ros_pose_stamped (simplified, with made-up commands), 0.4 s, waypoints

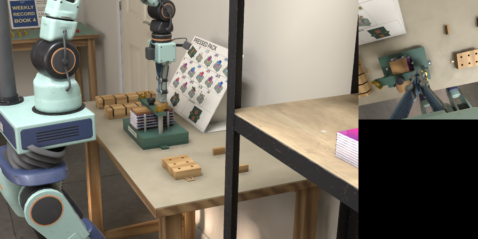R 391 49 159, 0 1 -100, -10 -100 -1, 0. Camera -421 -1491 662, 47 82 -32, 87 -49 0
pose: {position: {x: 0.3909, y: 0.0493, z: 0.1591}, orientation: {x: -0.999, y: 0.050, z: -0.002, w: 0.005}}
gripper: {position: 0.0000}

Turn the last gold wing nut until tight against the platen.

pose: {position: {x: 0.3738, y: 0.0346, z: 0.1543}, orientation: {x: -1.000, y: -0.005, z: -0.002, w: 0.002}}
gripper: {position: 0.0220}
